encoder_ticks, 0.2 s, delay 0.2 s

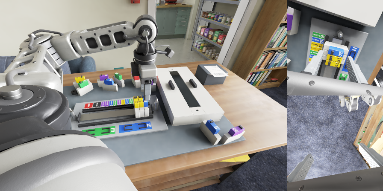R joints 10 121 17 112 -51 101 -152, 298 -358 301, 0 0 -100, 0 100 0, 110. L joints 76 80 -64 122 -86 101 12, 343 337 122, 0 0 -100, -50 -86 0, 55. Torso joints 379. Base. Head 49 40. Camera 96 64 412, 51 58 -64, 75 -66 0
2158,3428,2238,3319,1472,3194,313,110,2908,2956,1317,3439,1069,3197,2184,55,379,0,0,2048,2602,2504

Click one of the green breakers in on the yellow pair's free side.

2158,3428,2238,3319,1472,3193,313,110,2927,3027,1347,3427,1106,3228,2287,55,379,0,0,2048,2601,2503
